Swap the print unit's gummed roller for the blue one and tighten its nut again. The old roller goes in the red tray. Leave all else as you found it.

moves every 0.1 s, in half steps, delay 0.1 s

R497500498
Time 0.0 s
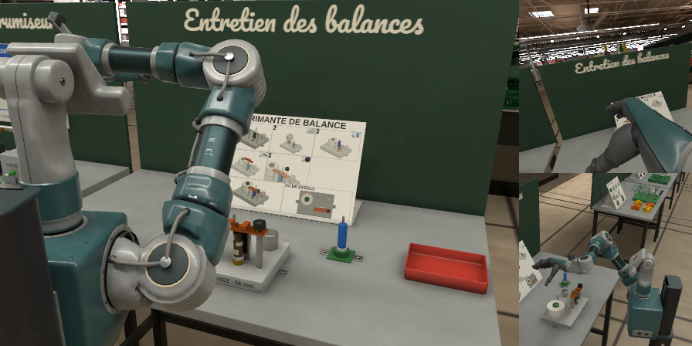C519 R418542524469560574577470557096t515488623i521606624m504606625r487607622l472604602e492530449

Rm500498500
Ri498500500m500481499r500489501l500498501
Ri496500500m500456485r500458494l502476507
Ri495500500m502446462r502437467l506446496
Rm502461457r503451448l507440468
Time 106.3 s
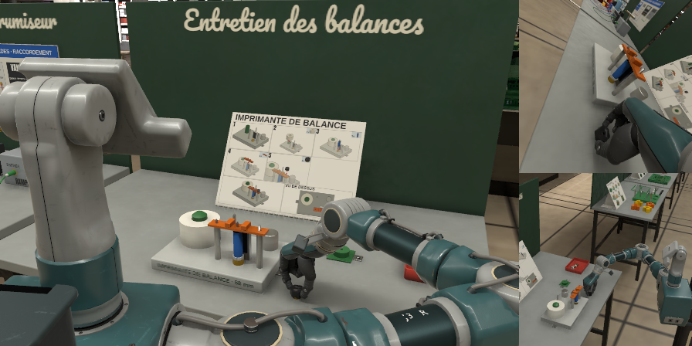C519 R522641458500600500434500575014t515527624i515568625m506544572r490540564l479540558e581590371

Ri501494499m500500497r500500497l500500498
Rt501507499i501493499m500500497r500500497l500501498
Rm500500497r500500497l501501498
Rt501508498i501492498m500500497r500501497l501501498
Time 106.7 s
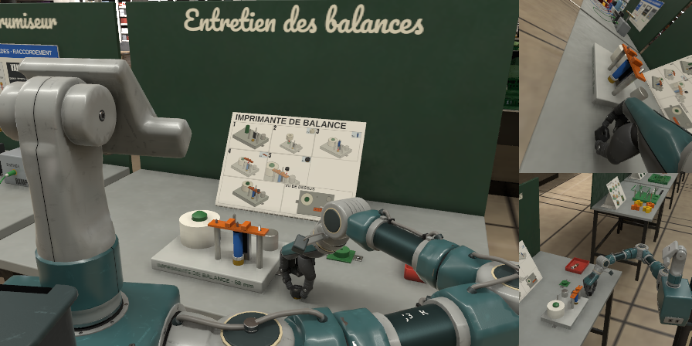C519 R522641458500600500434500575014t515527624i515567625m507544568r490540561l479540555e581590371

R498496499m500500497l500501498
R498476499m500500497r500501498l500500498
R497450498500498500500t501509498i501492498m500501498r500501498l500500498
R494422501500494500500m500501498l500501498
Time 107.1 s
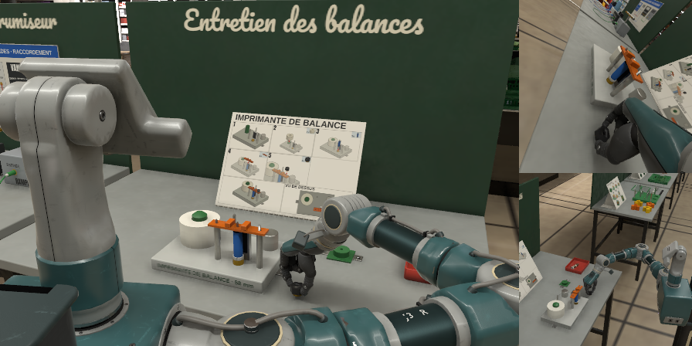C519 R522638459500600500434500575013t515527624i515567625m507544564r490541558l479541552e581590371

R492402502500492500500r499501499
R491390504500490500500r499501499
R486388508500488500500e486462529
R471400524500486500500
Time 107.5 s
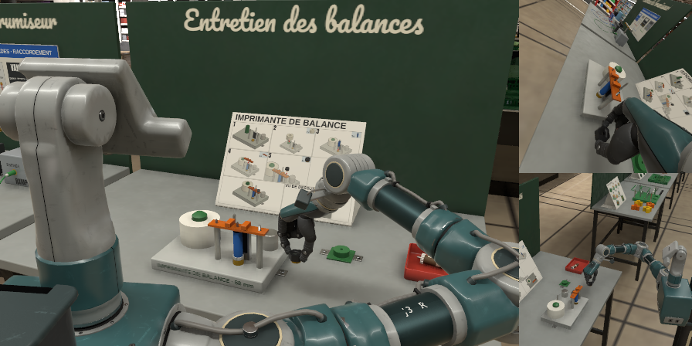C519 R521617459500600500429500571014t515527624i515567625m507545563r490542556l478542551e580586374

R453420541500488500500
R436456557498490499500
R427484563499492497500
R437504555501494498500i501491498r500501500
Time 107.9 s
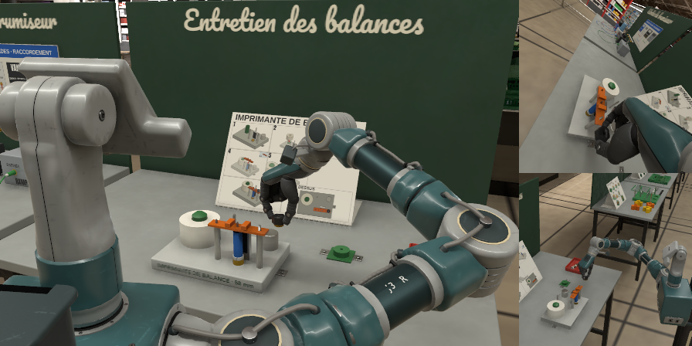C519 R510603469500600499424500564014t515527624i515567625m507545563r490542556l478542551e573578387

R455510538t501511498i501490498
R478508517t501512497i501488497
hold
hold
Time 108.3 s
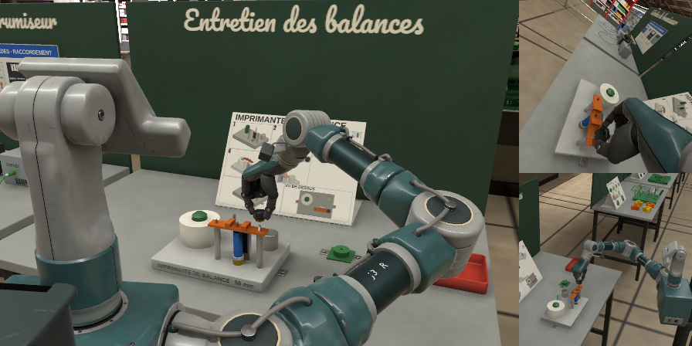C519 R503605477500600500422500563013t515527624i515567625m507545563r490543556l478542551e566578397

Rt500507498i501492498
Rt500505499i501494499l500499501
Rm500500501r500500501
Rm500500502
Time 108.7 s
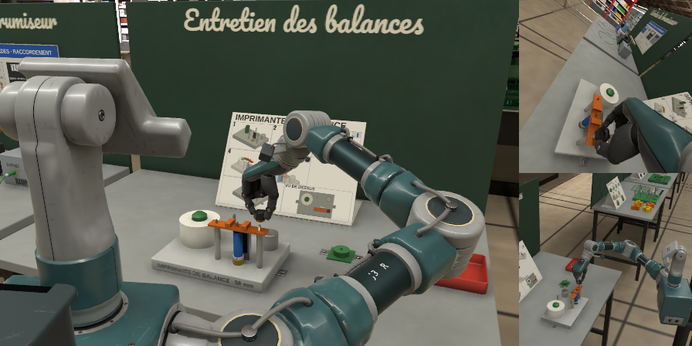C519 R503605476500600500422500563014t515527624i515567625m507545563r490543556l478542551e566578397

Rr500499501l501500501
hold
R498500496
R497502493
R497504493
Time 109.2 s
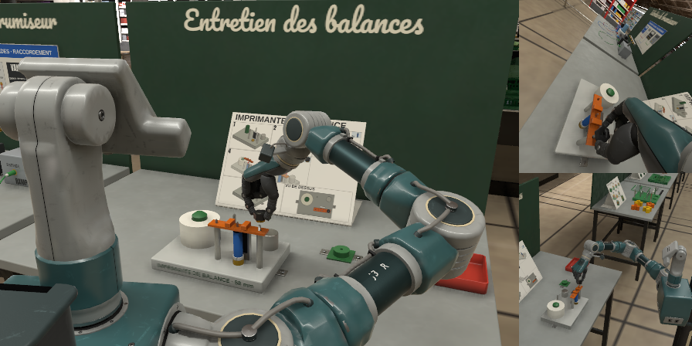C519 R503605476500600500422500563014t515527624i515567626m507545565r490542558l478541552e566578397

R498504496
R497506498
R497508498
R498510499
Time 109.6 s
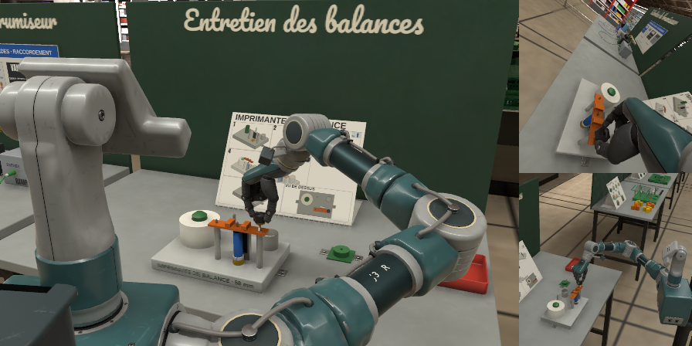C519 R503607476500600500422500563014t515527624i515567626m507545565r490542558l478541552e567578397

R498510499
R498510499
R497512498t500507499i501493498
R499512497
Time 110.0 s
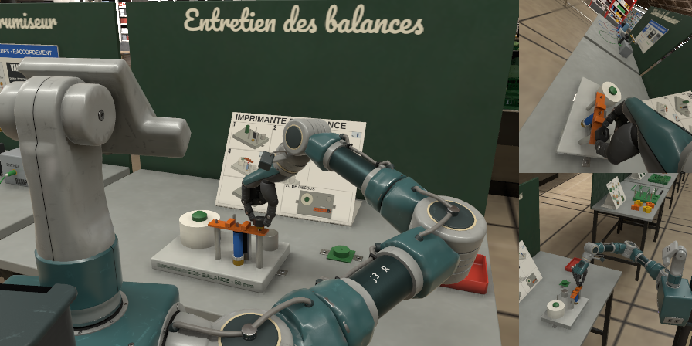C519 R503609476500600500422500563014t515527624i515567626m507545565r490542558l478541552e567579397

R499510497e502498497
R498498499i501492498e500502500
R498498499t500507498i502491498m500500499r500501499l500500499
hold
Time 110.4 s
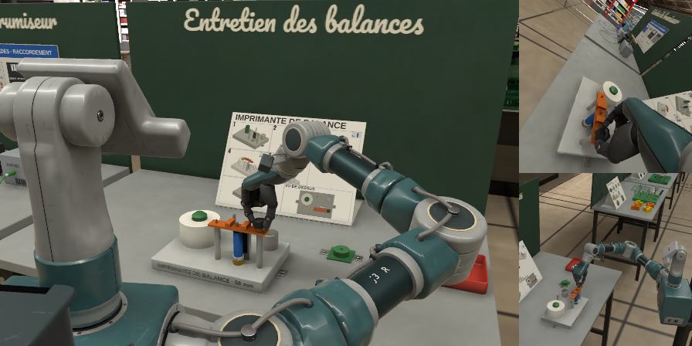C519 R502610476500600500422500563014t515527624i515567625m507545565r490542558l478541552e567579396

Ri501491498m500500498
Rr500500499
hold
Rt500506499i501493499
R499500497500528500500m500500501
R499500497500568500500t499505499r500500501l501500501
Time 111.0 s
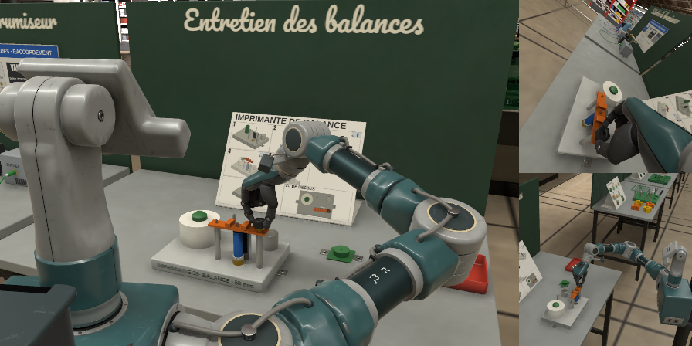C519 R502610476500600500424500565014t515527624i516567625m507545563r490543556l478541551e567580397

R498500496500592500500t500507499i501491498
R497500498500598500500t501508498i501489497
R498500499500600500500t502509498i501488497r500500499l500500499e480466516
R497500498500606500500t502510497i501487496m500500499
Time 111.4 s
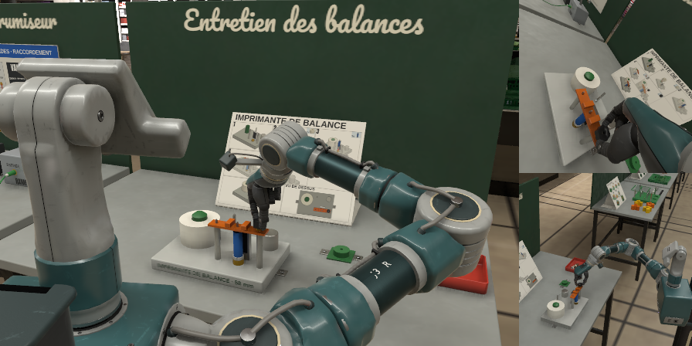C519 R502610476500600500479500598013t514528624i516568625m507545564r490543557l479541552e568575395

R498500496500612500500t502512497i501486496e448456545
R498502496500614500500t502510498i501487497
R499500497500614500500t502511497i501486496
R497502498498614499500t501512497i501485496e413462559
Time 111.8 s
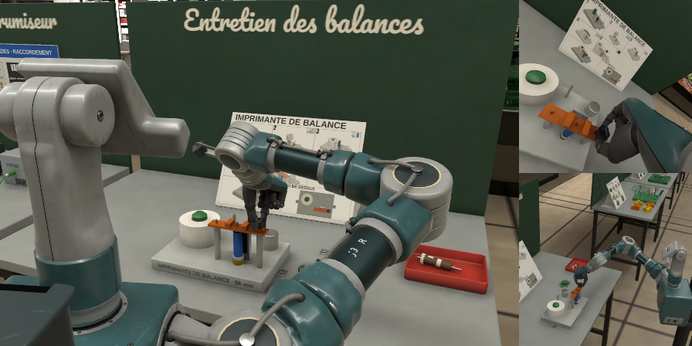C519 R503610476500600501556499583013t515528624i516568625m507545563r490543556l478541551e558567403

R497502498498604499500t500509498i501490498e410442542
R498498499498564499500t500503500i501498500e438450520
R500496500500512500500t500499500i501501500e481468497
R501496498499452502500i500502500e528482470
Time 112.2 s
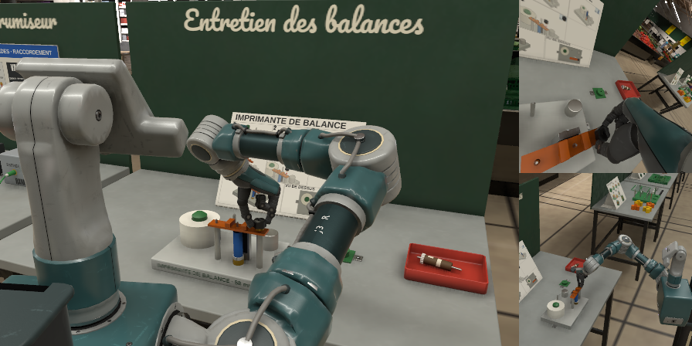C519 R503609476500600501593499537014t514527624i516568626m507545563r490543556l478541551e542557411

R499498497500410500500t501499500i500502500
R499498497500390500500t500499500i500503500
R498496499502384501500t500497500i500503500
R496496500503384499500
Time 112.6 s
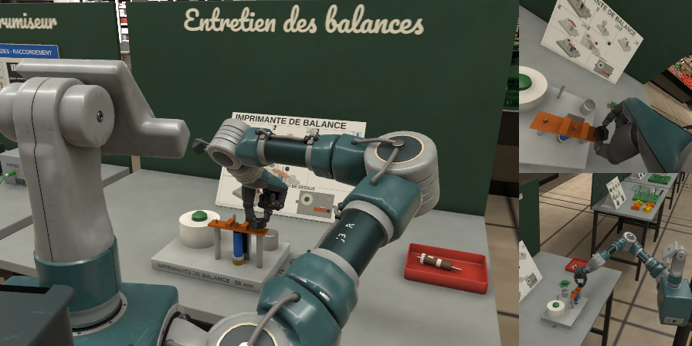C519 R503610476500600499553501585018t516525625i516571625m507545563r490543556l478541551e552557403

R496496500503386499500t499504500i499497500m499499512r500498510l501498509
R496496500504392500500i499495500e548544462
R498496499503400502500t500506500i500495500
R500496500503430502500t500500499i500494500
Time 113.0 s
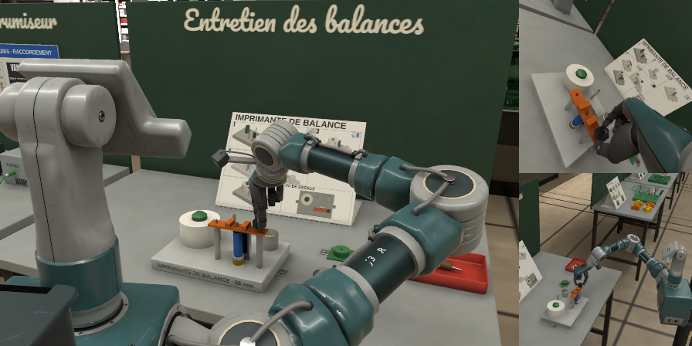C519 R503610476500600499476501597014t515526625i515569626m506543573r490540565l479539559e566567394

R499500502t500502499i500496499
Rt499508498i501492498m500500498r500500498l500500498
Rt500515497i502489497m500500497r500500497
R497500498500526500500t500517496i502487497m500500497r500500497l501500497
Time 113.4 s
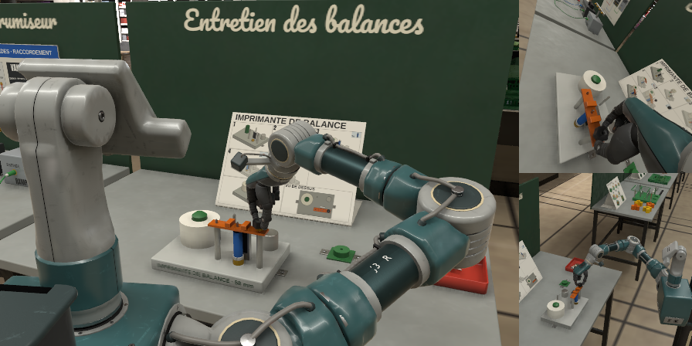C519 R503610476500600500455500589013t516526624i515567625m506544573r490541565l479539559e568571393

R497500498500564500500m500500497r500500497
R497500498500590500500i501487496m500500497r500500497l501500497e476462516
R497500498500604500500t503515496m500500497r500500497
R497500501498612499500m500500497r500500497l500500498e440452547
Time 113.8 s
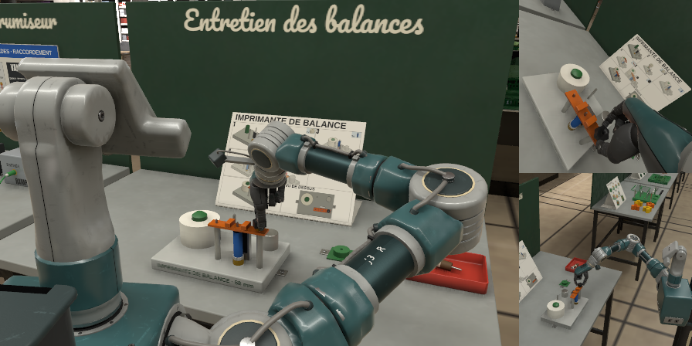C519 R503610476499600500502500600012t513528624i515566625m506544569r490540561l480539555e565566394

R497502501498614499500m500500497r500500497l500500498
R497500501498614499500
R498500499498616499500t504515496m500500497r500501498l500501498e412476561
R498500499498598499500t502509498i501492498m500500499l500500499e419474546
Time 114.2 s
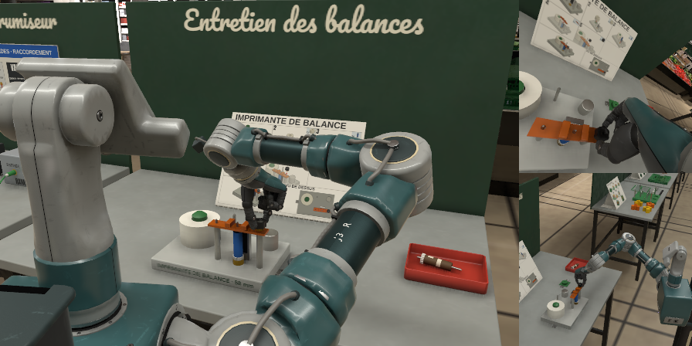C519 R503610476499600500575500566012t513527624i515566625m506544566r491540558l479539553e551558405

R498498499499554497500t500502500i500499500m500500501r500500501l500500501
R498498499500500500500t500499500i500501500
R499498497500444500500t501499500i500501500
R499498497500404500500t501498500i500502500e573510451
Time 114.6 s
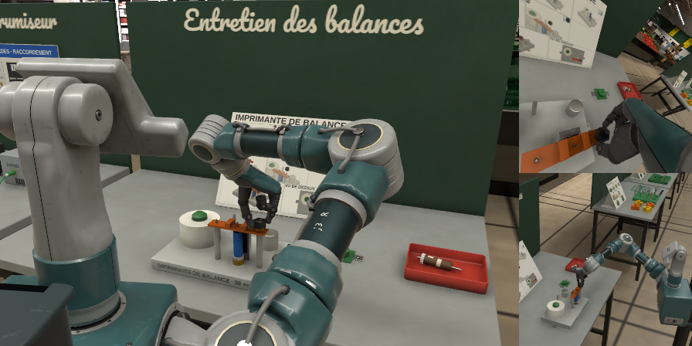C519 R503609477500600500589500545015t512525624i515568625m506544566r491540559l479540553e541555410

R498498496500388500500t500498500i500502500
R498496496501386498500t501496500i500504500m500500502r500500502l500500502
R497498498503388499500m500500505r499500503l501499502e573542444
R497498498502390501500t502506500i500496500m500500508r499500507l500499506
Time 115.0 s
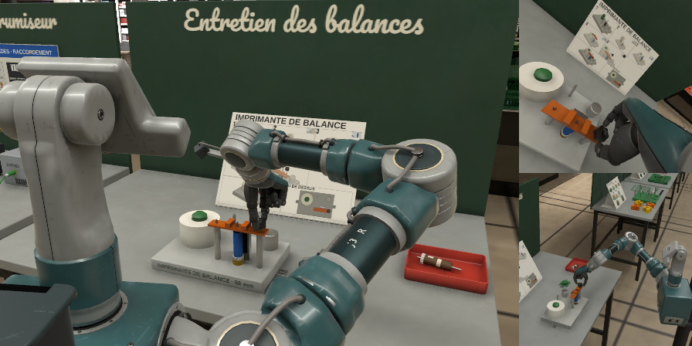C519 R503609476500600500530500595020t514522625i515571625m506544568r491540560l479540555e557559400

R498498499502396501500t501507500i500496500m500500506
R500498500502404501500t501506500i500495500
R497500501503436502500t500501500i500499500
R497500501502474501500t500506498i501493498m500500499r500500499l501501499
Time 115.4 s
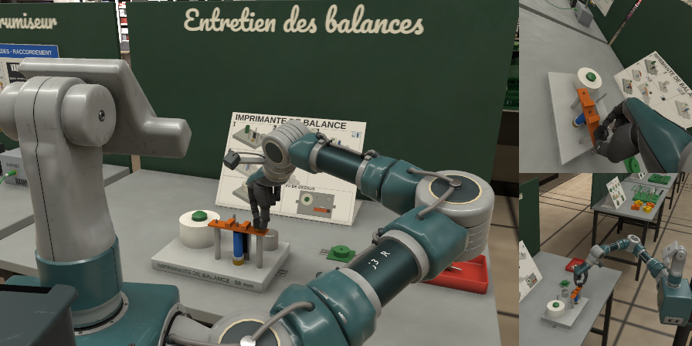C519 R503610476500600500460500592014t515527625i515568626m506543574r490540566l478539560e567568393

R498500499t500512497i501489497m500500497r500500497l501500497e502498497
R498500499500502500500t501515496i502487497l501500497
R497500498500530500500m500500497r500500497l501500497
R497500498499568502500m500500497r500500497l501500497
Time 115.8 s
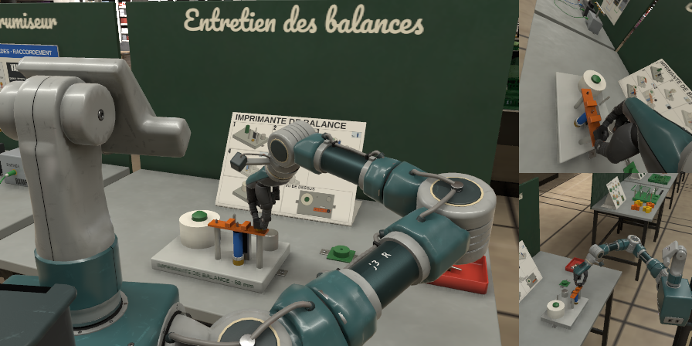C519 R503610476500600500458500591012t516527624i516566625m506543571r490540563l479539557e568569392

R497500498499592502500m500500497
R497502498500602500500i501487496m500500497r500500497l500500498e456456532
R496502500498608499500m500500497l500500498
R497502501498612499500m500500497r500501497l500501498e425456555
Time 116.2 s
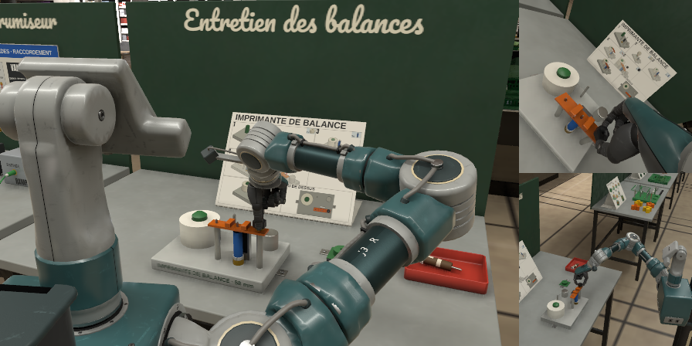C519 R503610476499600500523500597012t514528624i516566625m506543568r490540560l479539554e562562396

R498502499498614499500
R498502499498616499500t504515496i501489497m500501497r500501498l500501499
R498502499498598499500t503509498i501493498m500500499r500500499e423488551
R497500498499554497500t500502500i500499500m500500501r500500501
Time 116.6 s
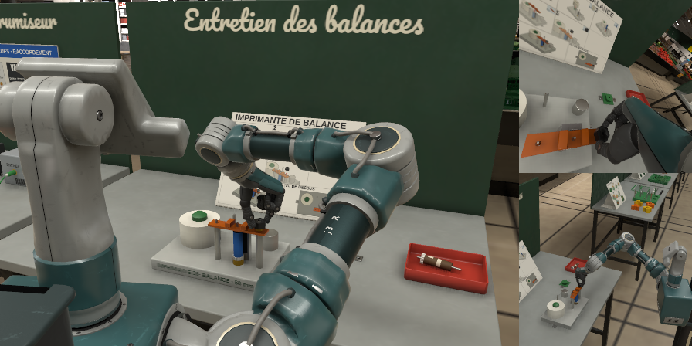C519 R503610476499600501587500550013t514527624i515566625m506544564r490541557l479540552e546555407

R497498498499500497500t500499500i500501500l500499501
R499498497498444499500t500498500i500501500r500500501
R499498497500404500500t501498500i501501500
R499498497500388500500t500498500i500502500e586526443
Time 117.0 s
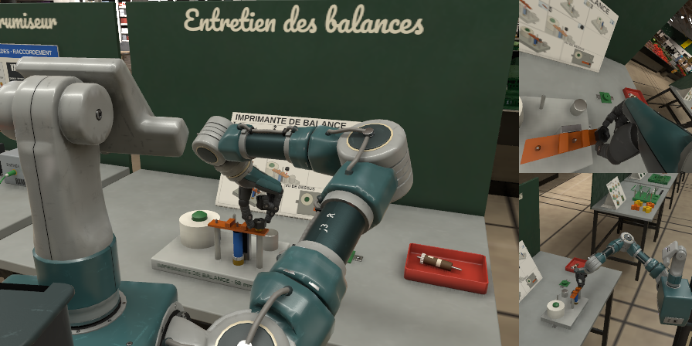C519 R503610476500600500580500561016t514525624i515568625m506544565r490541559l478539553e544554408

R498498496501386498500t500497500i500503500
R497496498503388499500i500501500e573540444
R497498498502392501500t502506500i500497500m500500509r500499507l501500506
R498498499502398501500
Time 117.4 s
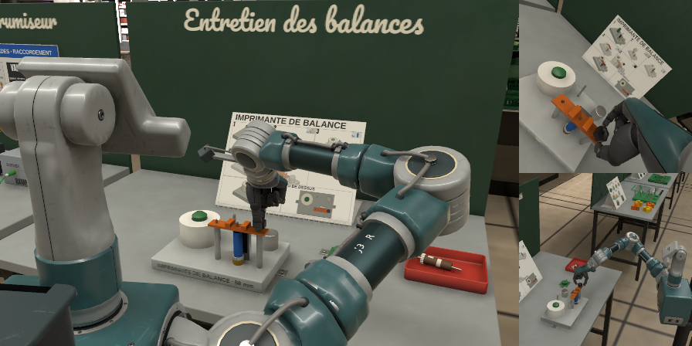C519 R503609476500600500510500599020t514522624i515570625m506544566r490541559l478539553e561561397

R498498499502404501500t501506500i500497500
R500498500502434501500t500502499i500499500e515526491
R500502500t499507498i501493499m500500499r500501499l500500499
Rt500513496i502488497m500500497r500500497l500500497
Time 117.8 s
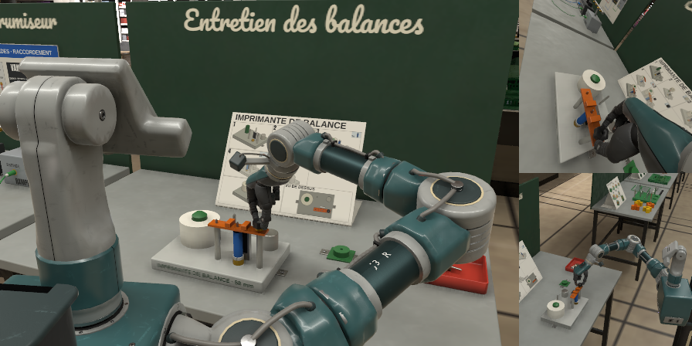C519 R503610476500600500455500589014t516527625i515568625m506544574r490540565l479539559e567569392

Rt500514496i502487496
R497500498500530500500t500514496m500500497r500500497l501501497
R497500498500568500500i501487497m500500497r500500497
R495500497500592500500m500500497r500500497l501501498
